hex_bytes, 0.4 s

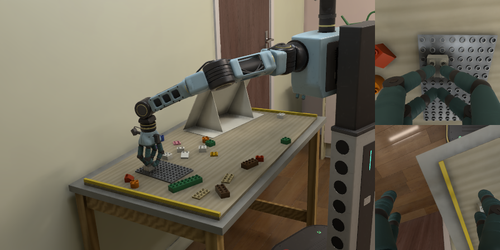R 579 582 2079, 0 100 0, -79 0 -61, 112, tips 19 -66 131, 19 66 131, -19 66 131, -19 -66 131. L -181 649 1484, 0 100 0, 64 0 77, 5, tips 18 11 130, 19 -11 130, -19 -5 129, -19 5 129. Base. Camera 1465, -2 32 95, 100 7 0

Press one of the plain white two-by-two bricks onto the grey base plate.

8058037FD8008008000008008008008008008008008008008008008007FB8007DA800800800FFF80087784780075486F80075A8688008A6868800800800
